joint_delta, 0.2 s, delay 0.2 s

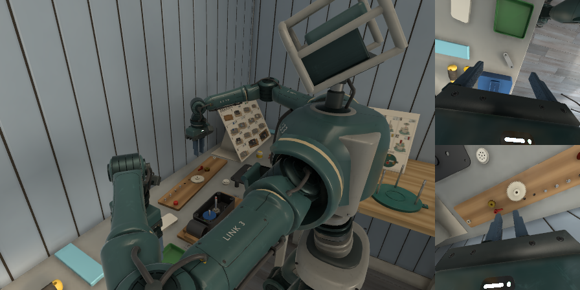R joints 99 28 -110 75 -79 77 -130, 556 -170 988, 1 0 -100, 11 99 0, 24. L joints 123 88 -121 126 -87 91 -51, 327 366 1028, 0 0 -100, -100 -1 0, 99. Torso joints 447. Base. Camera -48 632 1494, 48 -76 -43, -84 -54 1

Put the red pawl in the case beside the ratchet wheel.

R429461518302501504147500
